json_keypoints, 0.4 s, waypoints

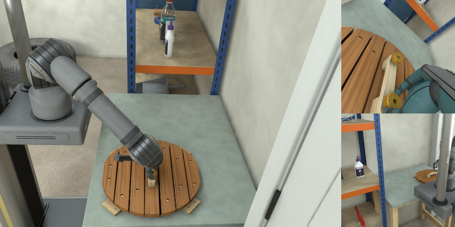R 412 -242 78, 0 -1 -100, 38 93 -1, 11, tips 12 22 104, 13 55 105, 6 36 57. Base. Camera 379 -878 759, 9 81 -58, 100 -6 7
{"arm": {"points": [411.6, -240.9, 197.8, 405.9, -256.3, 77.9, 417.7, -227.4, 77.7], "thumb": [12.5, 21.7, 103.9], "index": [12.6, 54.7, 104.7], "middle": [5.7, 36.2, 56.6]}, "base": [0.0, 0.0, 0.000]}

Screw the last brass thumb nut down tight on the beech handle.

{"arm": {"points": [413.4, -242.0, 197.8, 403.9, -243.1, 77.7, 423.7, -240.8, 77.8], "thumb": [14.2, 35.9, 100.0], "index": [14.3, 41.5, 100.7], "middle": [5.8, 36.2, 53.8]}, "base": [0.5, 0.9, 0.000]}
